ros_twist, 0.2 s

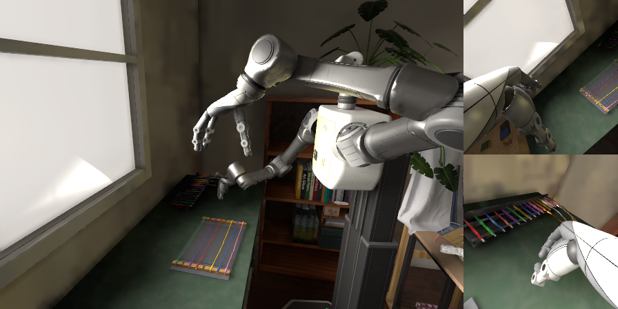R 548 -321 73, 27 5 -96, 20 -98 0, 4, tips 17 36 123, 18 66 124, 7 47 80, -11 43 72. L 482 381 548, 0 0 -100, -94 34 0, 104, tips 9 10 133, 25 -112 135, 6 -113 135, -11 -113 131. Base. Camera 451 1007 718, 2 -96 -29, -100 -3 2

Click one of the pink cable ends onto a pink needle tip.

right_twist: {linear: {x: -0.040, y: 0.266, z: -0.001}, angular: {x: -0.01, y: -0.05, z: 0.70}}
right_gripper: {position: 0.004}
right_thumb: {thumb_x: 0.000, thumb_y: 0.000, thumb_z: 0.000}
right_index: {index_x: 0.000, index_y: 0.000, index_z: 0.000}
right_middle: {middle_x: 0.000, middle_y: 0.000, middle_z: 0.000}
right_ring: {ring_x: 0.000, ring_y: 0.000, ring_z: 0.000}
left_twist: {linear: {x: 0.001, y: 0.002, z: -0.001}, angular: {x: 0.00, y: 0.00, z: 0.00}}
left_gripper: {position: 0.104}
left_thumb: {thumb_x: 0.000, thumb_y: 0.000, thumb_z: 0.000}
left_index: {index_x: 0.000, index_y: 0.000, index_z: 0.000}
left_middle: {middle_x: 0.000, middle_y: 0.000, middle_z: 0.000}
left_ring: {ring_x: 0.000, ring_y: 0.000, ring_z: 0.000}
cmd_vel: {linear: {x: 0.000, y: 0.000}, angular: {z: 0.00}}
